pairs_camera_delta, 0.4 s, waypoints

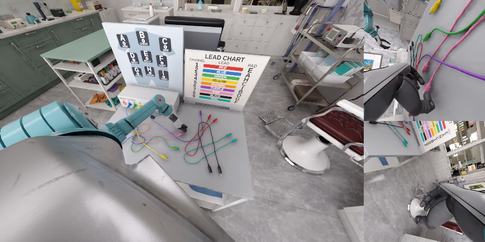R 504 299 301, 42 63 66, 14 -76 64, 24, tips 15 27 124, 21 66 125, 4 66 125. L 7 33 749, 42 29 86, -61 -61 51, 13, tips 18 -27 106, 17 -67 108, 6 -44 74. Base. Head 43 50. Camera 601, 0 -64 -76

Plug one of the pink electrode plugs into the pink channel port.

R: position x=+0 y=+0 z=+0 grip=-1 thumb thumb_x=+0 thumb_y=+0 thumb_z=+0 index index_x=+0 index_y=+0 index_z=+0 middle middle_x=+0 middle_y=+1 middle_z=+0 | L: position x=+0 y=+7 z=+8 rotation rx=+0.4 ry=-0.5 rz=-0.4 grip=+1 thumb thumb_x=+0 thumb_y=+0 thumb_z=+0 index index_x=+0 index_y=+0 index_z=+0 middle middle_x=-1 middle_y=+0 middle_z=+0 | base forward=+0 left=+0 turn_left=+0.0
